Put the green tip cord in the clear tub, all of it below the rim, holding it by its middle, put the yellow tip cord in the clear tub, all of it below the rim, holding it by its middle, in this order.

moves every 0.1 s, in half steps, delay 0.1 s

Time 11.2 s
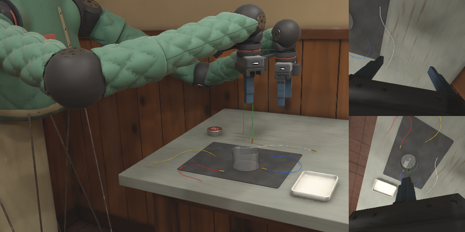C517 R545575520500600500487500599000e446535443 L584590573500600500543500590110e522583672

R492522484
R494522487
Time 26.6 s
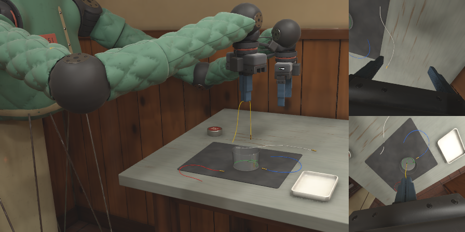C517 R544574524500600500557500418001e447538445 L584590573500600500543500590110e522583673

hold
hold
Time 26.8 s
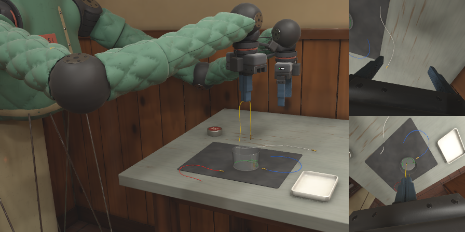C517 R544574524500600500557500418001e447538445 L584590573500600500543500590110e522583673

hold
hold
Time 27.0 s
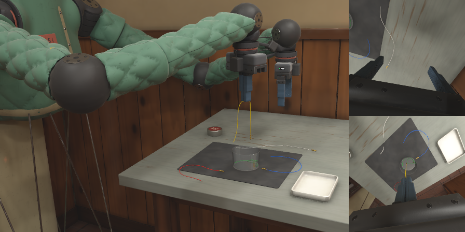C517 R544575524500600500557500418001e447538445 L584590573500600500543500590110e522583673

hold
hold
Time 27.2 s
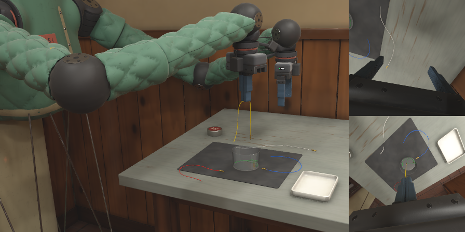C517 R544575524500600500557500418001e447538445 L584590573500600500543500590110e522583673

hold
hold
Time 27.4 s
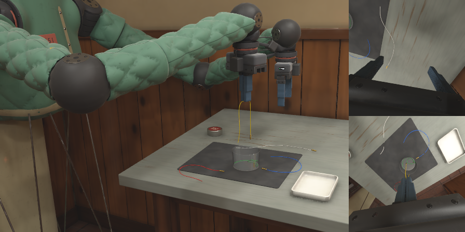C517 R544575524500600500557500418001e447538445 L584590573500600500543500590110e522583673

hold
R497506495
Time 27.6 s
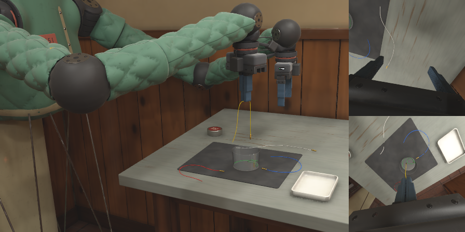C517 R544575524500600500557500418001e447538445 L584590573500600500543500590110e522583673

R498516489
R497524488
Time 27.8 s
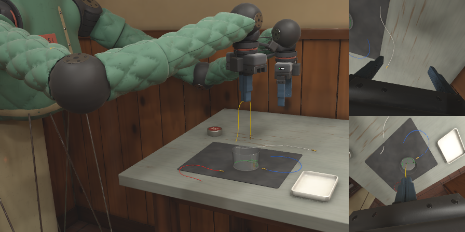C517 R544575524500600500557500418001e447539445 L584590573500600500543500590110e522583673

R499526491
R498530497
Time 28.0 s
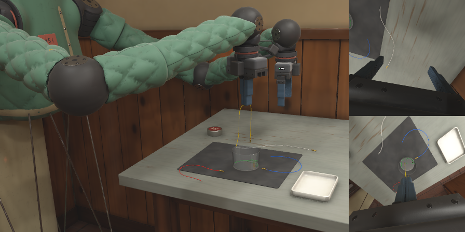C517 R544578523500600500557500418001e446540445 L584590573500600500543500590110e522583672

R497536499
R497544499
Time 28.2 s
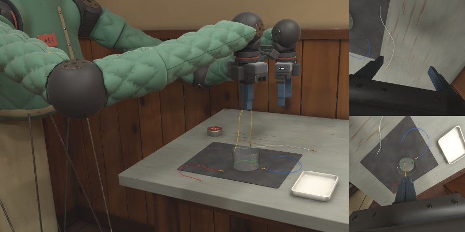C517 R544581522499600500557500418001e446541445 L584590573500600500543500590110e522583673

R497548499
R497546499
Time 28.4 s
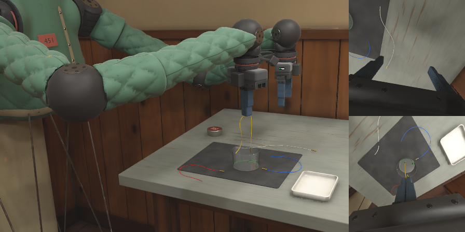C517 R544586522499600500557500418001e445543445 L584590573500600500543500590110e522583673

R495538499
R495532499
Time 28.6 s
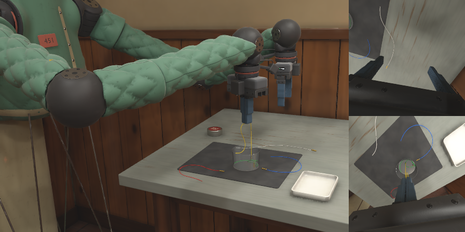C517 R544591522499600500557500418001e444546445 L584590573500600500543500590110e522583673

R496532500
R497530499500490500500
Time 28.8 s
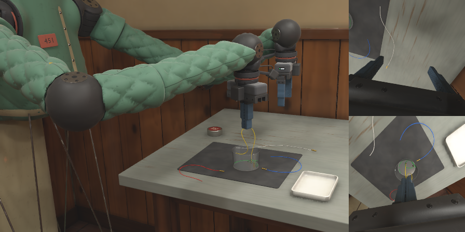C517 R543595522499600500557500418001e444548445 L584590573500600500543500590110e522583673

R497530499500476500500
R497528499501456497500
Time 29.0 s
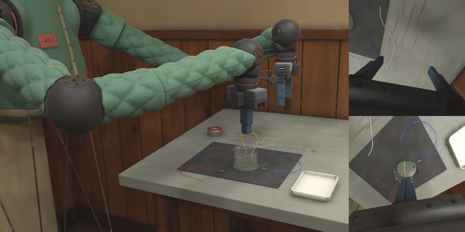C517 R543598522499600500559500419001e444549445 L584589573500600500543500590110e522583673

R496530500502440499500
R495528499500420500500
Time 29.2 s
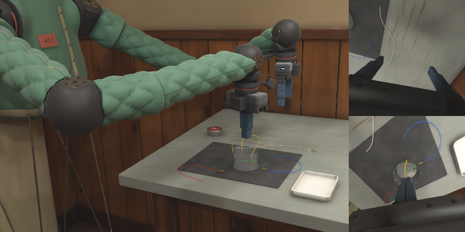C517 R543602522500600500570500428001e443550445 L584590573500600500543500590110e522583673

R497528499500406500500
R497528499500396500500
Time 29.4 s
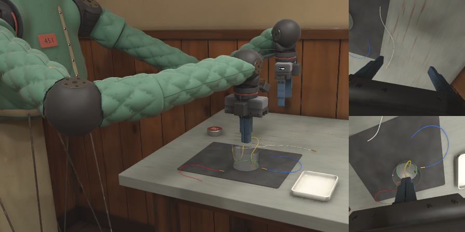C517 R543605522500600500586500449001e443550445 L584590573500600500543500590110e522583673

R496526500500390500500
R495524499502386499500
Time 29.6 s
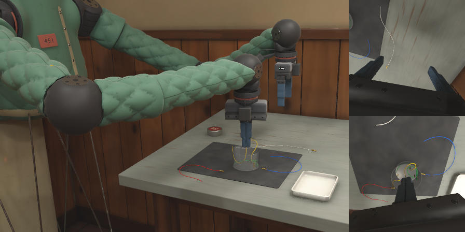C517 R543608522499600500599500483001e443549445 L584590573500600500543500590110e522583673

R495524499502386499500
R496520498500388500500
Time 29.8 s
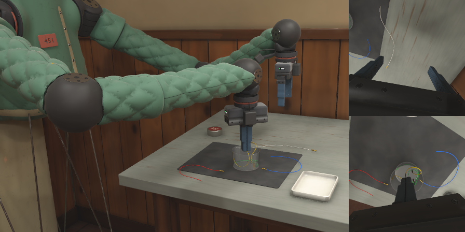C517 R543611522500600500597500524001e443548445 L584590573500600500543500590110e522583673

R496518500500388500500
R497514499500394500500
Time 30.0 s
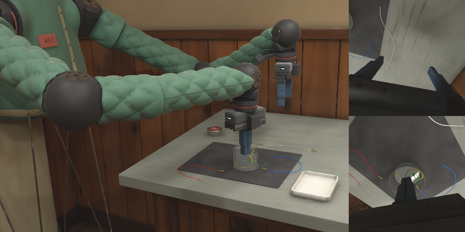C517 R543614522500600500580500559001e444546444 L584590573500600500543500590110e522583673

R496514500500406500500
R497512499500426500500
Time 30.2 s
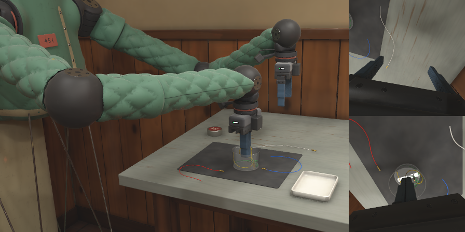C517 R543616522500600500552500585001e444545444 L584590573500600500543500590110e522583673

R496510500500446500500
R497504499500470500500
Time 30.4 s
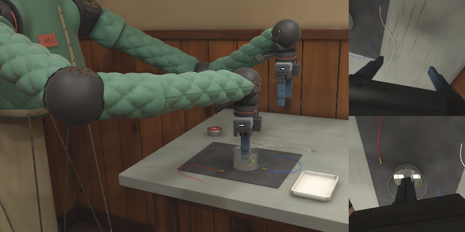C517 R542617522500600500527500596001e444544444 L584590573500600500543500590110e522583673

hold
hold
